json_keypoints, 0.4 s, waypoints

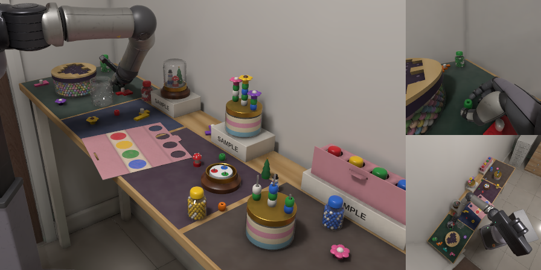R 548 -221 16, 23 68 -70, 95 -32 0, 13, tips 12 21 104, 13 57 105, 5 37 62, -8 34 55. Base. Camera -943 -602 609, 88 2 -47, 3 -100 1
{"arm": {"points": [520.4, -303.0, 99.7, 532.2, -216.1, 16.2, 563.6, -226.7, 16.1], "thumb": [12.4, 21.2, 104.3], "index": [12.5, 56.8, 105.3], "middle": [5.5, 37.0, 61.9], "ring": [-8.3, 34.0, 55.1]}, "base": [0.0, 0.0, 0.000]}

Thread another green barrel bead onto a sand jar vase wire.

{"arm": {"points": [520.7, -302.4, 97.1, 537.2, -217.0, 13.6, 559.2, -224.4, 13.6], "thumb": [12.4, 27.1, 104.3], "index": [12.6, 49.9, 105.4], "middle": [5.6, 37.3, 61.5], "ring": [-8.4, 34.2, 54.6]}, "base": [-0.4, 0.0, 0.001]}
